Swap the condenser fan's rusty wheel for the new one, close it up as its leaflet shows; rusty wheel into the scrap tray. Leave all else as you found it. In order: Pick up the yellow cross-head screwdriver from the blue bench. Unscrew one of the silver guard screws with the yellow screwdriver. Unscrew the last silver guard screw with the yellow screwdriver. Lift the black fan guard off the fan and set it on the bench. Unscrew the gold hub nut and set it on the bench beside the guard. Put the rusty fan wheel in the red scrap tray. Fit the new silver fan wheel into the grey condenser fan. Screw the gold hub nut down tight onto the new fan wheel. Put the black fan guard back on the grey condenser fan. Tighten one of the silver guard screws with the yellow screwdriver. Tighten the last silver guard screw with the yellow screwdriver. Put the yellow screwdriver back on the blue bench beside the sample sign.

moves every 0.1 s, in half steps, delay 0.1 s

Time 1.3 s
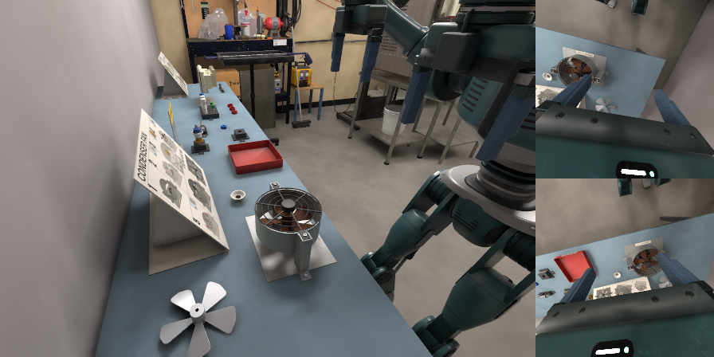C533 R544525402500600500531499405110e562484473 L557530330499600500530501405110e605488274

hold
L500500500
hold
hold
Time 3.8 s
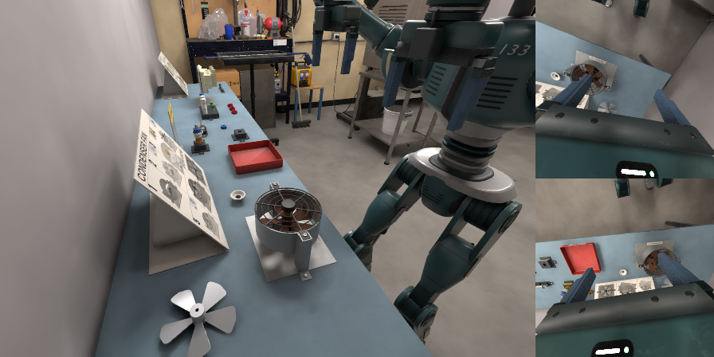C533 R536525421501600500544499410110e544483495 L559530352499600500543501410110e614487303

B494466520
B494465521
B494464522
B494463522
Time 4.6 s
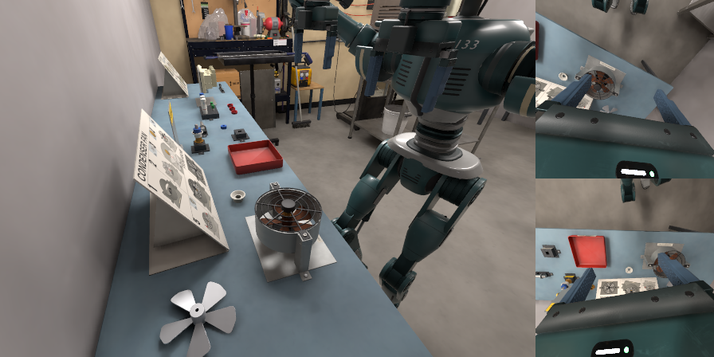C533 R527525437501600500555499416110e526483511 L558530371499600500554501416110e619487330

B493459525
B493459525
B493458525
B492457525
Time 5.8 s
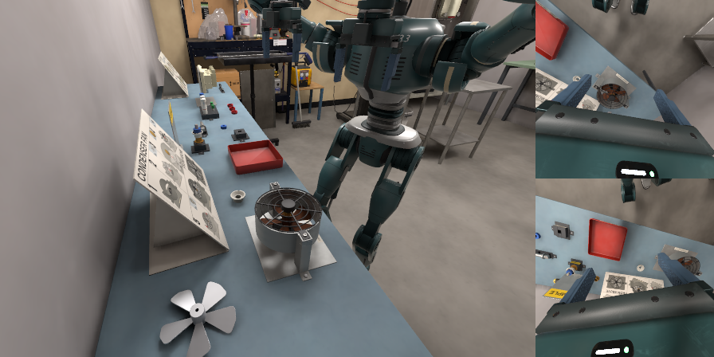C533 R506525462501600500572499430110e489483534 L551530405499600500571501430110e620487378

B493458525
B493459525
B493459525
B493460524
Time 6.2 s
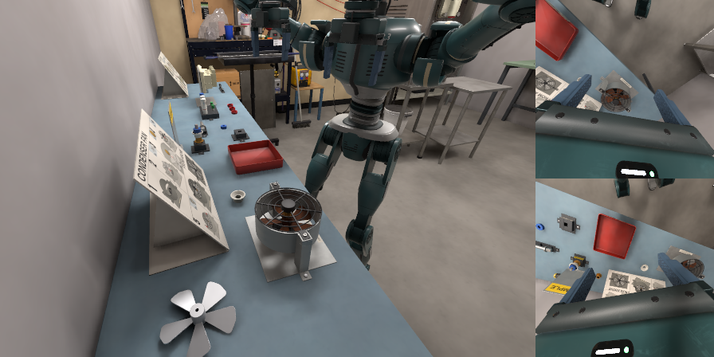C533 R498525469501600500577499436110e475483540 L547530415499600500576501435110e618487393

B493460523
B493461523
B494461523
B494462523
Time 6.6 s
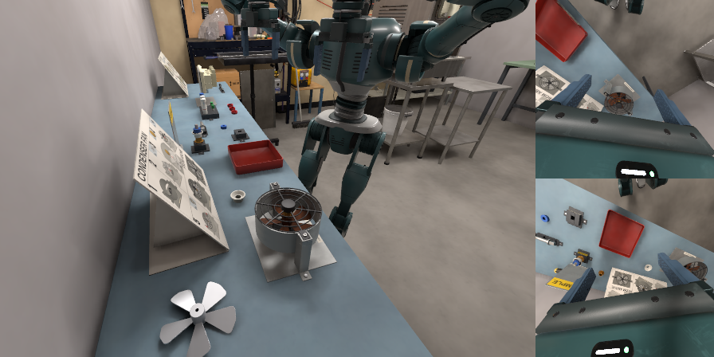C533 R490525476501600500581499441110e463483545 L542530425499600500580501441110e614487408

B493463522
B493465521
B494466520
B495467520
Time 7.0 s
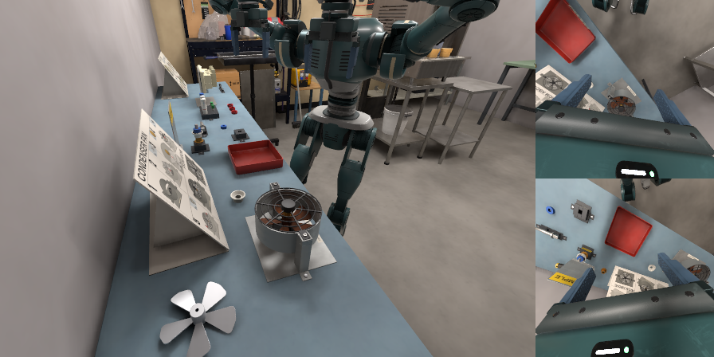C533 R482525481501600500585499447110e450483548 L538530434499600500584501446110e611487421

B494468519
B494469518
B495471517
B495472517
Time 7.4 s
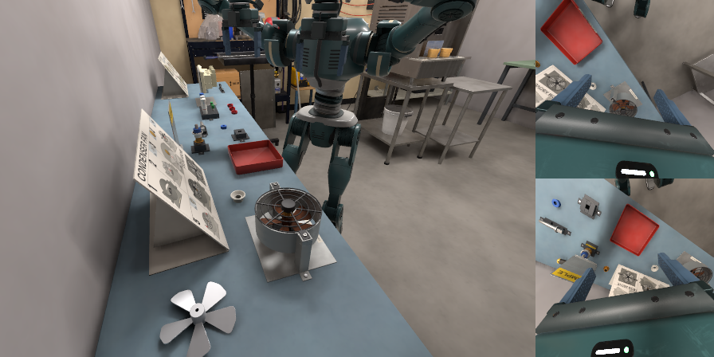C533 R474525485501600500587499451110e439483550 L533530441499600500587501451110e607487433

B495474516
B495476515
B496477514
B496478513
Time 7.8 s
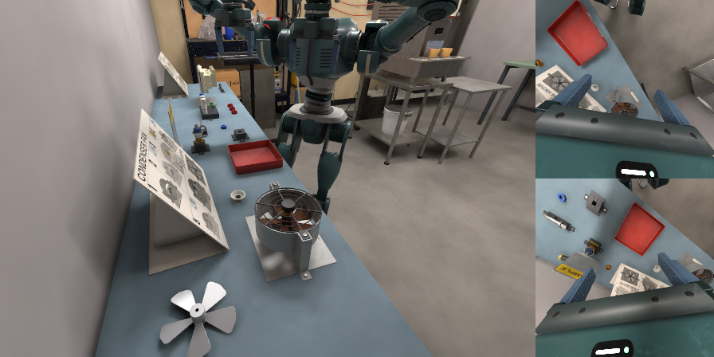C533 R469525488501600500590499456110e430483552 L529530447499600500589501455110e603487442

B497479512
B497481511
B497484510
B497485509
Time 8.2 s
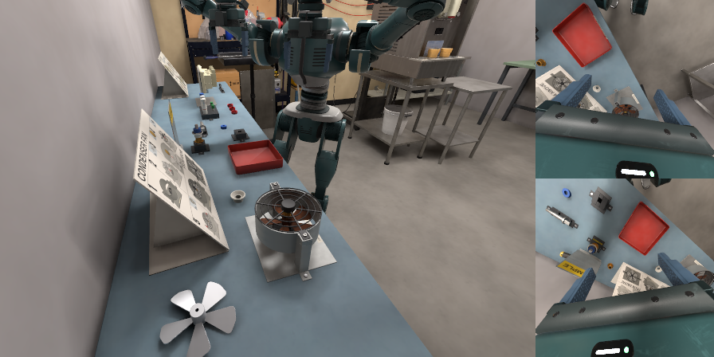C533 R463525491501600500591499459110e423483552 L525530452499600500591500458110e599487449

B497487508
B498488507
B498490506
B498492505
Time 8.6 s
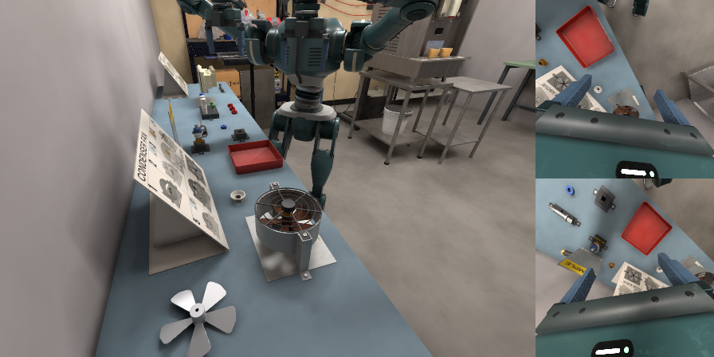C533 R460525492501600500592499461110e418483553 L523530455499600500592500460110e597487454

B499494503
B499496502
hold
hold
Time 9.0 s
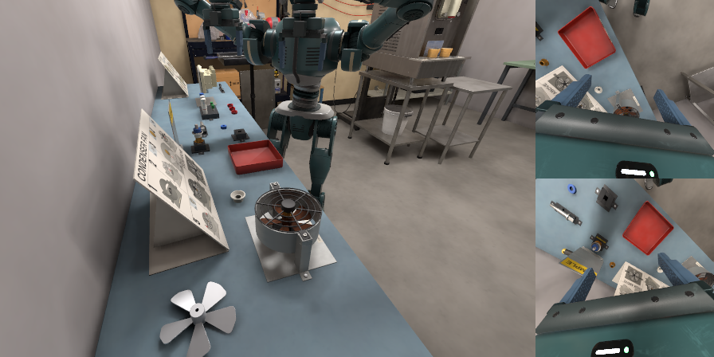C533 R459525493501600500592499462110e416483553 L522530456499600500592501461110e596487456

hold
R476510505502520500460
R448524509504544502460
R420536514506566502460
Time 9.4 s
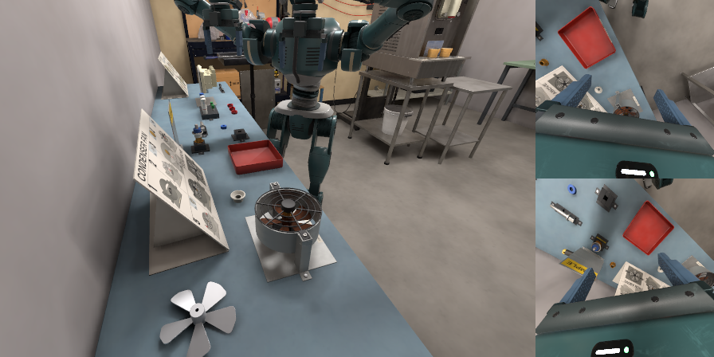C533 R457526493501600501591500458110e416484554 L522530456499600500592501461110e596487456

R406542516506580504460e479528542
R398546518508588504460e481530542
R396546518508590504460e483530536
R396550518508592504468e483534532
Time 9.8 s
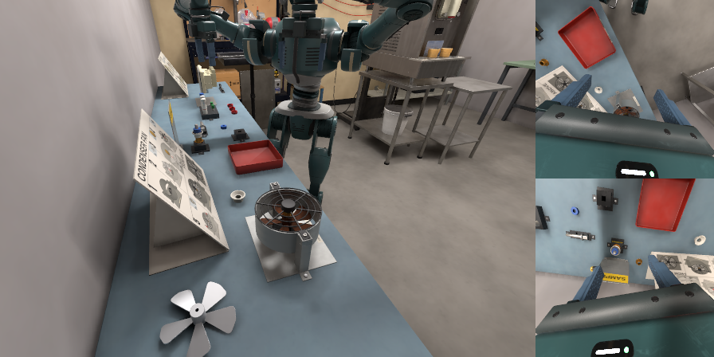C533 R439534496500600505555504417074e411490562 L522530456499600500592501461110e596488456

R398550516506590504500e487530526
R398550514508590504500
R398550514508590506500
R398552512508590506500
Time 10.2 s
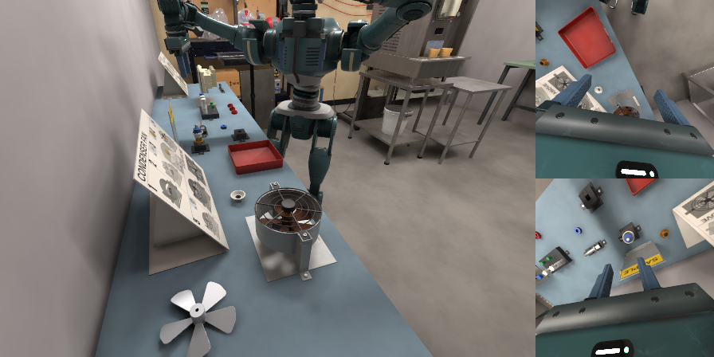C533 R417545499504599510492510401042e408497568 L522530456499600500592501461110e596488456

R400554510508588504500
R402556508508588504500
R408556506506586506500e492532488
R428548500504570506500e492532482
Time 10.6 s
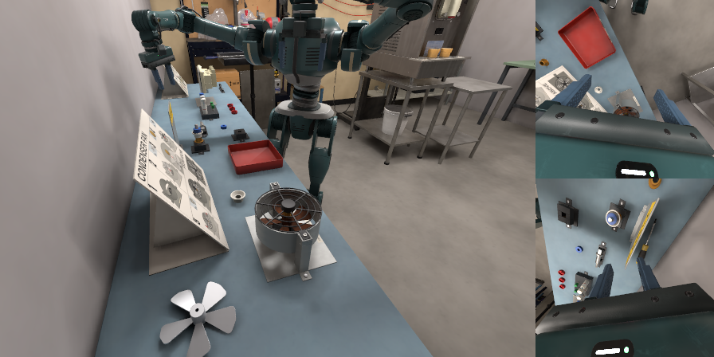C533 R396556501509599513434516427042e406502567 L522530456499600500592501461110e596488456

R450538497504550504500
R474524495502528502500
R492512496
R500506498
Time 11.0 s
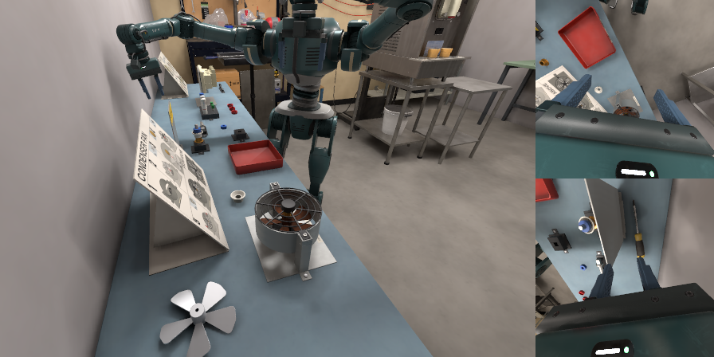C533 R385565501512599512410516459042e405507564 L522530456499600500592501461110e596487456

hold
hold
hold
R484514508
R470532517
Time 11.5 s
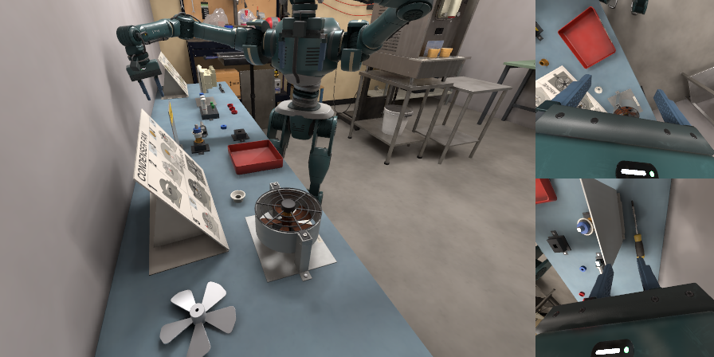C533 R385565500512599512410516459042e405507564 L522530456499600500592501461110e596487456

R470558519
R482572514e494534504
R490582512
R494582508500498500500
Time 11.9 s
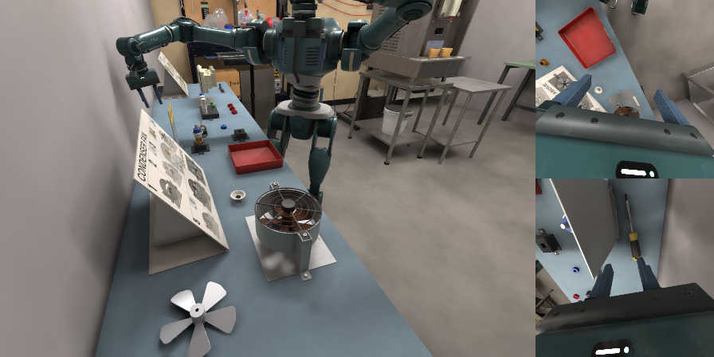C533 R380576503512599512410516459042e404511564 L522530456499600500592501461110e596487456

R496584504
R498580502
R500570502
R500556502
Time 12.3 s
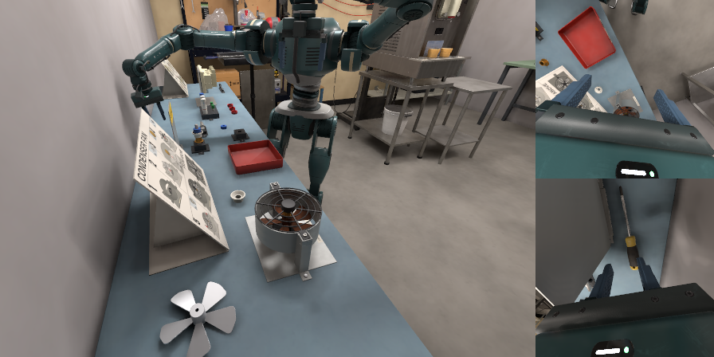C533 R379593505512599512411516458042e404518562 L522530456499600500592501461110e596487456

R500536500
R500518500
R500506498
R500504500
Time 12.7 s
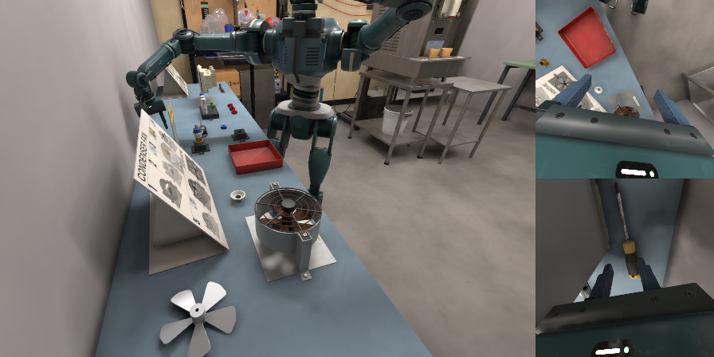C533 R379602505512599512410516458042e404520561 L522530456499600500592501461110e596487456

hold
hold
hold
R500520500
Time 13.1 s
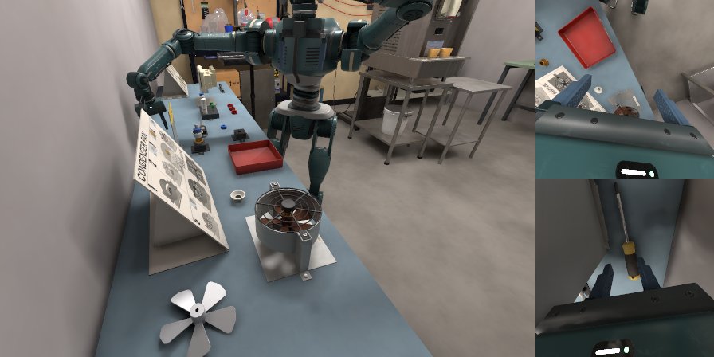C533 R379602505512599512410516458042e404521560 L522530456499600500592501461110e596487456

R498542500
R498560500
R500564500
R502558502
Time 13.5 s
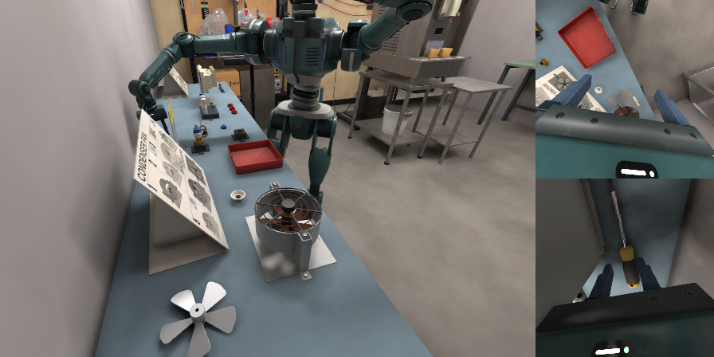C533 R378611505512599512410516459042e404524558 L522530456499600500592501461110e596487456

R500546502498500502500
R500530500
R500516498
R500508500
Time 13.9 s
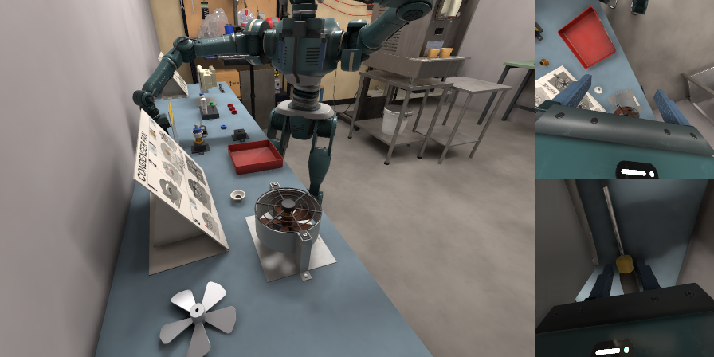C533 R378620505511599511410515459042e405528555 L522530456499600500592501461110e596487456

R500506500
hold
hold
hold
R500500500500502500490
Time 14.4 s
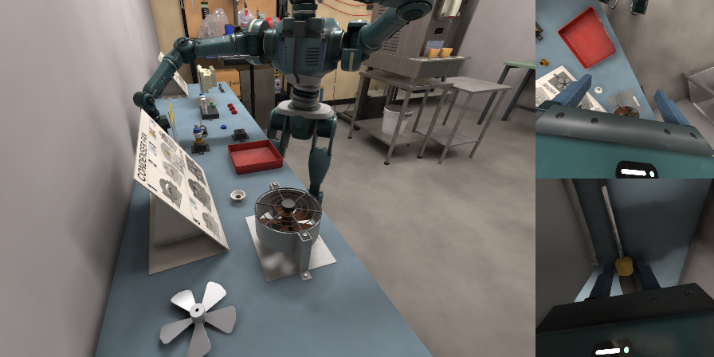C533 R378621505511599511410515459042e405529555 L522530456499600500592501461110e596487456

R500502500500502500460
R500502500500500500460
hold
hold
